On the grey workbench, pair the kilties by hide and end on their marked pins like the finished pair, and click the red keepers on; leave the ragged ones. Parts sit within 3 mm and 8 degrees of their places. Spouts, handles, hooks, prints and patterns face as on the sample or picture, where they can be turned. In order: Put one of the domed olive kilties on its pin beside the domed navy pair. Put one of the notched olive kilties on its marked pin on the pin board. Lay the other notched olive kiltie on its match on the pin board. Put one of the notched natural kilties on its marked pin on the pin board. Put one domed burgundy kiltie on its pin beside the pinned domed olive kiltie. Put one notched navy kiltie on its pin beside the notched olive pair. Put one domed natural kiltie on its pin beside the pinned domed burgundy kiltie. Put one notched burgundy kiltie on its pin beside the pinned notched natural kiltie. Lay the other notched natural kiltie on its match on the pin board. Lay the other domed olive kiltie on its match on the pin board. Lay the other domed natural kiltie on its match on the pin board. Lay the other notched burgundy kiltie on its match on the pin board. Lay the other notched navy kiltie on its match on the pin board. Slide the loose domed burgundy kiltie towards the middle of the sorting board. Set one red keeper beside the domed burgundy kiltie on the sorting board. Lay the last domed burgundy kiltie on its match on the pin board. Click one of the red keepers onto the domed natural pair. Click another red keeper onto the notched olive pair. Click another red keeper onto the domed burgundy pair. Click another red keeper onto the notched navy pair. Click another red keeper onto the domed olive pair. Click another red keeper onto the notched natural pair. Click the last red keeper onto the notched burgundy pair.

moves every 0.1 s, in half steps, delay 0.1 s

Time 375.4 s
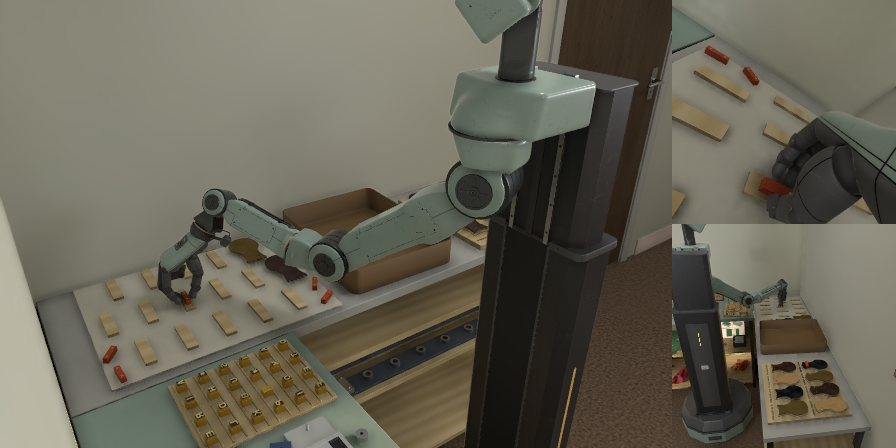C526 R400703571500600500407500464019t520537648i531576650m508574650r487549580e500660543

Rt500503500i500496500m500495500
Rt500498500i500496500m500499500
Ri500496500
Ri500495500m500501499
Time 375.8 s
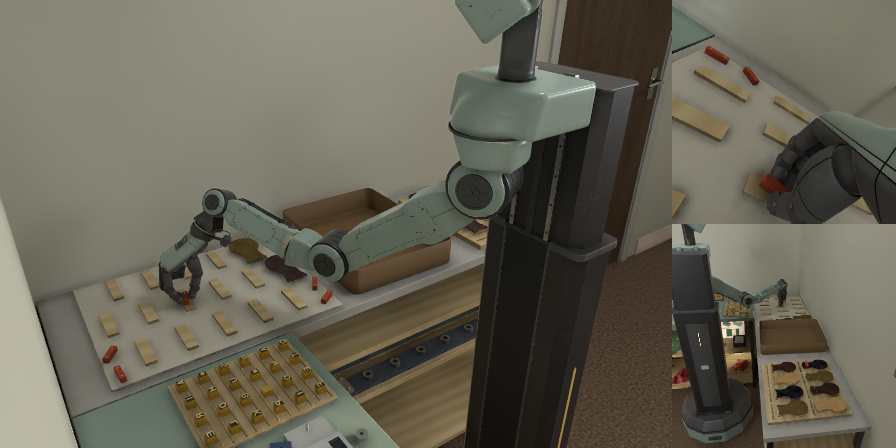C526 R400703571500600500407500464012t520538649i531570650m508568650r487549580e500660543

Ri500495500
Ri500495500
Rt501509498i499497499m500496499r500500498
Rt502519495i498494497m500492497r500500496
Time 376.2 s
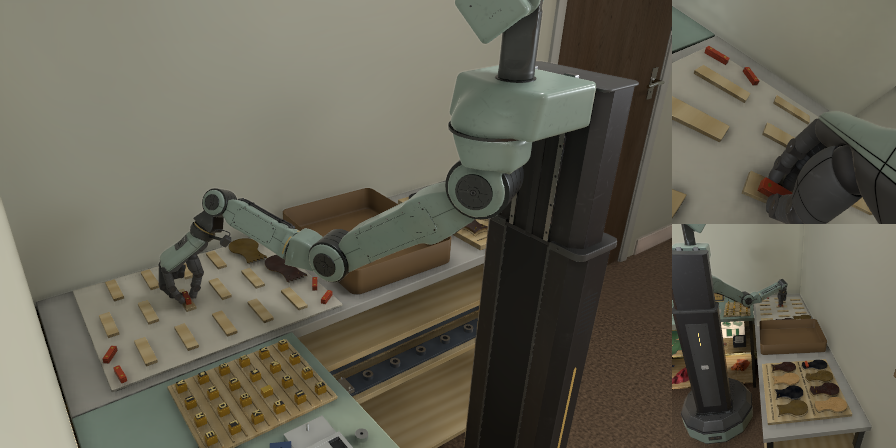C526 R400703571500600500407500464013t520536648i531565650m508569649r487549580e500660543

Rt503526491i497491495m499489495
Rt502524492i498489495r500500496
Ri498487495m499489495r500500497
Rr500500497
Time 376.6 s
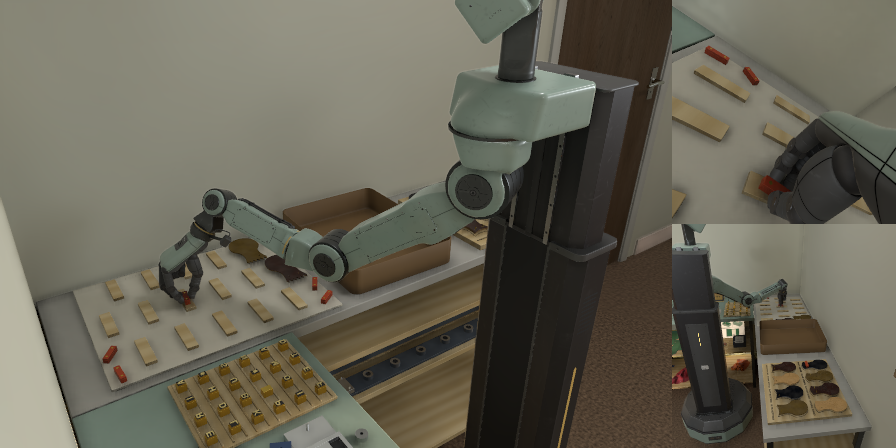C526 R400703571500600500407500464008t520540648i530567650m508568649r487549576e500660543

Rr500501497
hold
Rm499489495r500501497
R500494500
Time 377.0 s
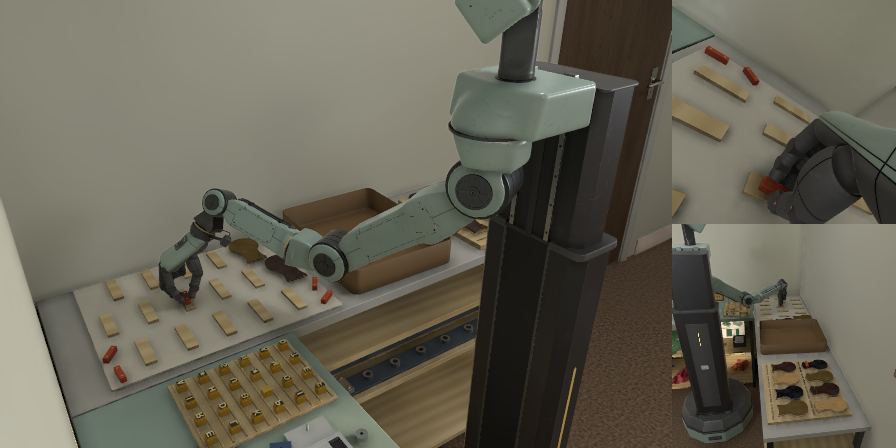C526 R400703571500600500407500464008t520540648i531566650m508567649r487549572e500660543

R500484500r500501497
R500462500500504500500
R504438502500508500500
R513420509500516500500
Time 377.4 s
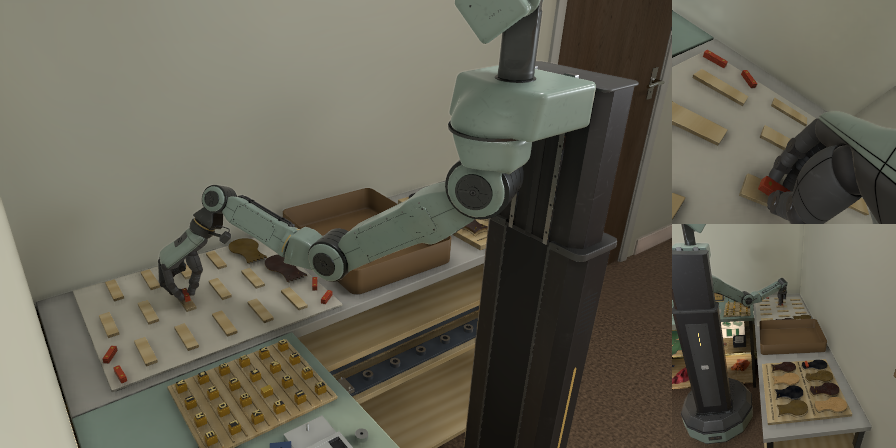C526 R400699571500600500406500465008t520539648i531566650m508567649r487551568e499659543

R527412519500526500500
R544420533500530500500
R559436544499530498500
R571454552499530498500
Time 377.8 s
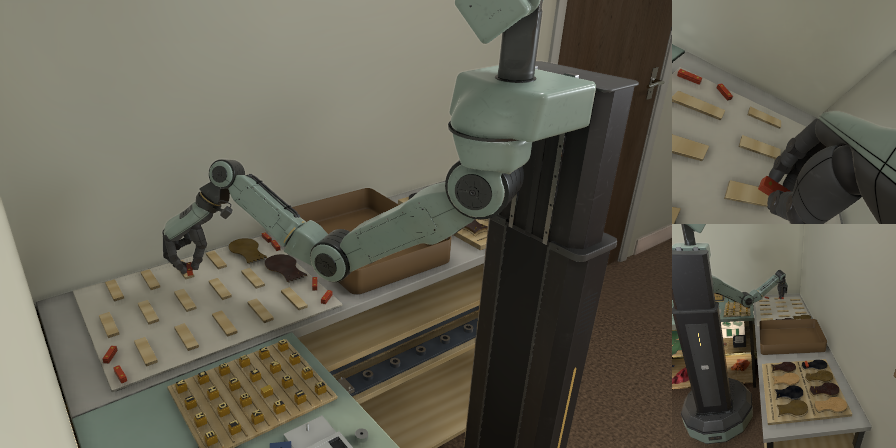C526 R406681575499600501402499482008t520539648i531566650m508567649r487551568e501661544

R577468558499530498500
R581482560500530497500
R582488561500530497500
R582494561499530498500
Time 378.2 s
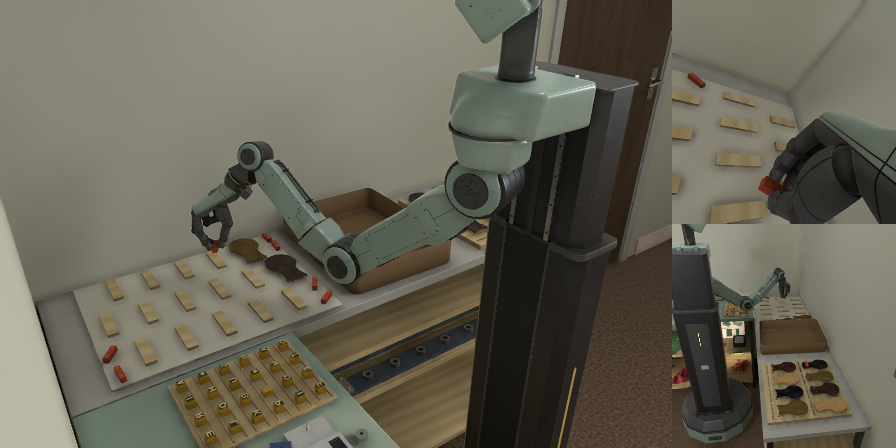C526 R423673588499600500400499505008t520539648i531566650m508567649r487551568e509665548

R583498563499530498500
R583502563500530497500
R582502561502530499500
R582502561502530499500
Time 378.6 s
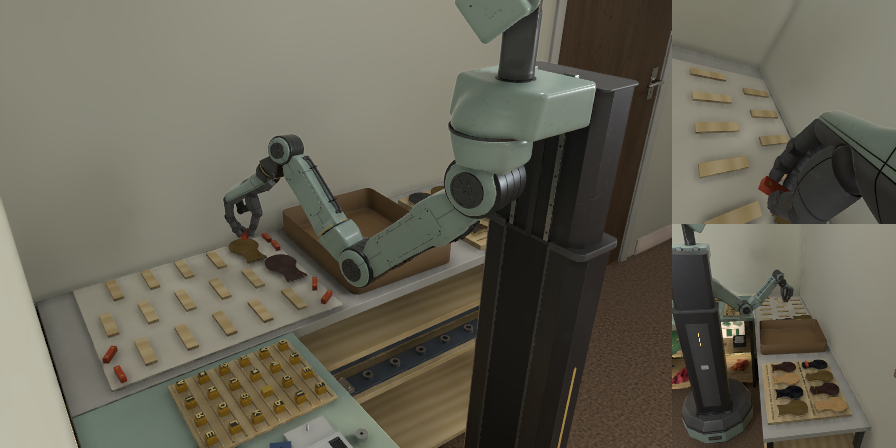C526 R439672600499600500403500526008t520539648i531566650m508567649r487551568e518670552

R582500561499530498500
R582502561499530498500
R582502561502530499500
R581500560502530499500
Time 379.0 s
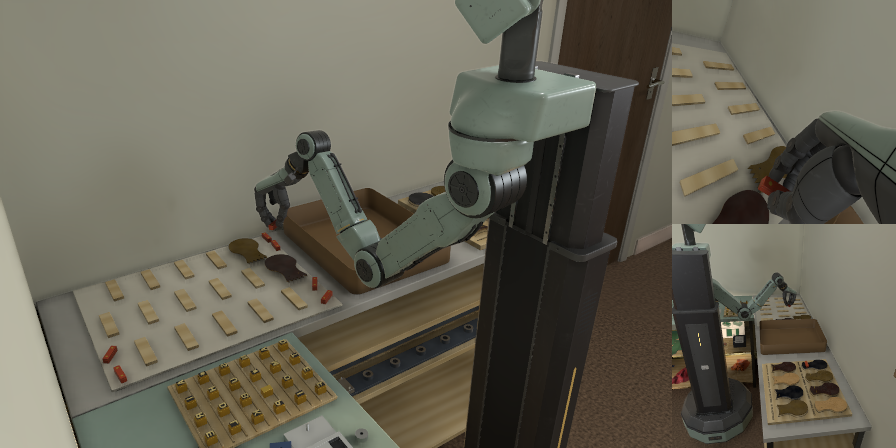C526 R459672615499600500413500550008t520539648i531566650m508567649r487551568e527673555

R581500560500530497500
R581500560500530497500
R581500560500530500500
R581500560500530500500
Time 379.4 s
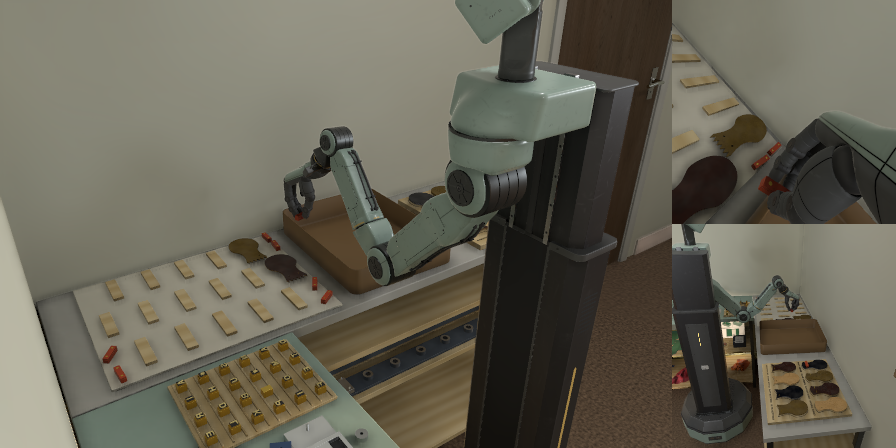C526 R477672629500600500427500569008t520539648i531566650m508567649r487551568e534674559

R577500555502528499500
R562498544502524499500
R544500533502518499500
R523500517
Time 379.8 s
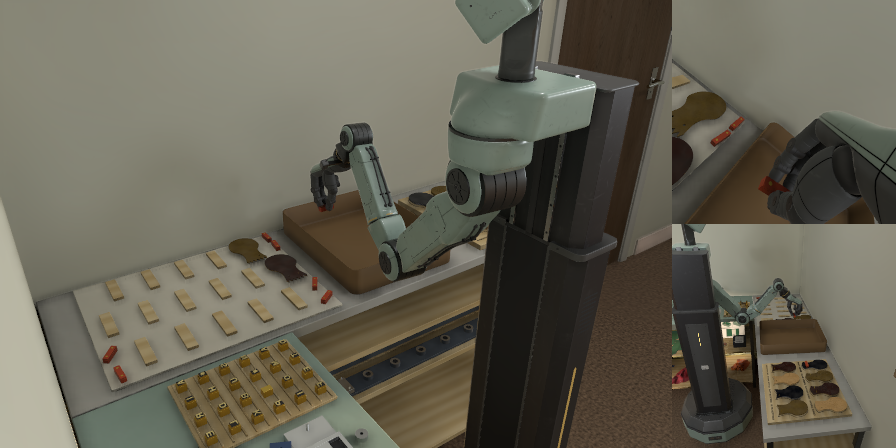C526 R493672641499600500444500583008t520539648i531566650m508567649r487551568e541674563

R507500505
hold
hold
B499500500
